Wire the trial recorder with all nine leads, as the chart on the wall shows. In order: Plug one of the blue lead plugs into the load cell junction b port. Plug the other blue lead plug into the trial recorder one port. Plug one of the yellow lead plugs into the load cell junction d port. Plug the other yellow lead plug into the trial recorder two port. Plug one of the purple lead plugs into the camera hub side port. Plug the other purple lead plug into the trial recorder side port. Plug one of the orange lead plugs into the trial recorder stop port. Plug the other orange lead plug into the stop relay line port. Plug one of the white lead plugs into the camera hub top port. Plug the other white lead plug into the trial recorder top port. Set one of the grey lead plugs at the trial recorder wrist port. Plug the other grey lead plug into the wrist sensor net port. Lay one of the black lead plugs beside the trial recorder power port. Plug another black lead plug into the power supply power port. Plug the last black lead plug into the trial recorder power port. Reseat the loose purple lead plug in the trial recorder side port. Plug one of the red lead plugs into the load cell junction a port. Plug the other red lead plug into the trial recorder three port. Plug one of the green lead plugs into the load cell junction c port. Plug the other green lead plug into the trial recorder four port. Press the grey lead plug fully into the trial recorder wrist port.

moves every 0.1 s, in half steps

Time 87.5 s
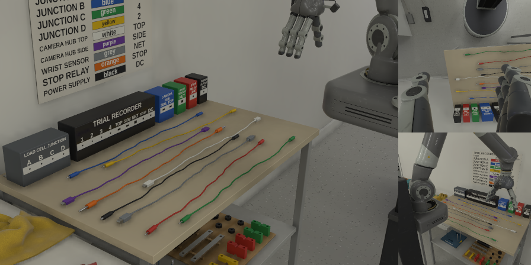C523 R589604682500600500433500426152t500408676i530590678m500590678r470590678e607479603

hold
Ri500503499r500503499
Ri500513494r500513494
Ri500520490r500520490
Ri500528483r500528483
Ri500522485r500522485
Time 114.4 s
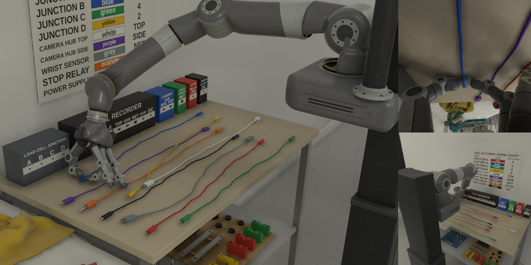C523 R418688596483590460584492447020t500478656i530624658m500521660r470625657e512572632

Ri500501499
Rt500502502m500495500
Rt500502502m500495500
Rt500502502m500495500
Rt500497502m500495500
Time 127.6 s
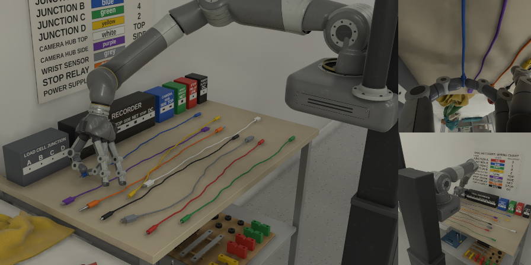C523 R421681591484590460585492448004t500483657i530606671m500511660r470596676e513564634

Ri500492505
hold
R500498500
R503490503
R505484506
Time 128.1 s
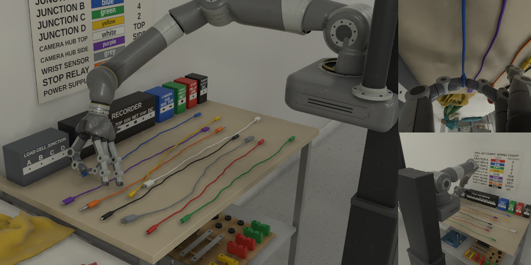C523 R421680591484590460585492449004t500483657i530598675m500511660r470595676e514563634

R513498521500496500500
R520520533500494500500
R518540530
R510544515
R504536505
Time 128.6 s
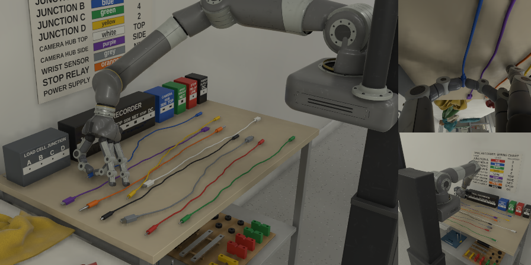C523 R425684597485590459587492451004t500483657i530599675m500511660r470595676e515567638

R504532502t500505498m500491495
R506530500t500506497m500490494
Ri500498501m500489494
Rt500504498i500503498m500494496r500507497
Rt500498499i500511493m500504498r500517491
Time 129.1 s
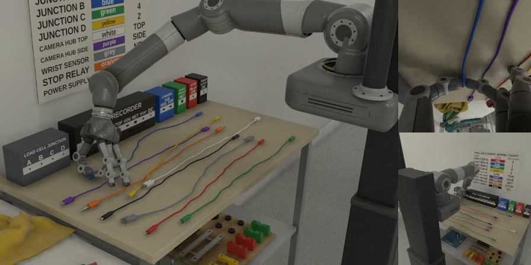C523 R424686597489590458586487450004t500483658i530601673m500510660r470597675e514570636

Rt500494501i500521485m500510500r500526483
Rt500493501i500520486m500511500r500521485
Ri500514489r500514489
Rt500494502i500508493r500506495
Rt500494503i500503498m500501500
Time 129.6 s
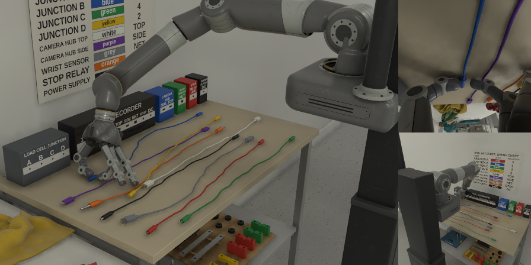C523 R425688597486590459587491451019t500479655i530625657m500521660r470624657e515569637

hold
Rt500493504i500499501
Rt500493505
Rt500493505
Rt500493505i500499501
